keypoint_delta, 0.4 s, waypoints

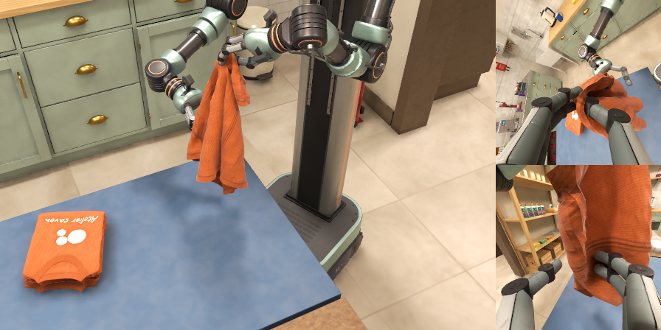R -70 927 1149, 72 17 -67, -68 0 -73, 48, tips 0 -33 146, 12 32 146, -12 32 147. L -40 691 1086, -70 58 42, 68 71 17, 0, tips 0 6 146, 12 -2 146, -12 -6 147. Base. Camera 1162, 0 68 73, 100 -1 0

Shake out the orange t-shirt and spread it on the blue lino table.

R500497499494500493507500507t500505500i500495500m500495500 L500500500500500501500500501t500470481i500522487m500524486 B500500500
